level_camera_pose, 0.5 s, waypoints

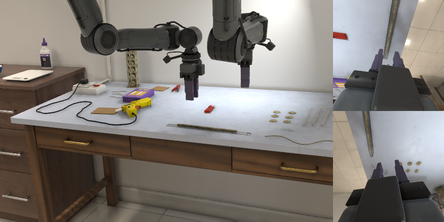R 265 372 1496, 1 100 0, 22 0 98, 36. L 72 410 1491, 0 100 0, -44 0 -90, 32. Base. Camera 534, -1 30 95, 100 5 0
R566593624501600500522500598036 L518603623500600500456500410032 B500500500

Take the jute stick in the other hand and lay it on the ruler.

done
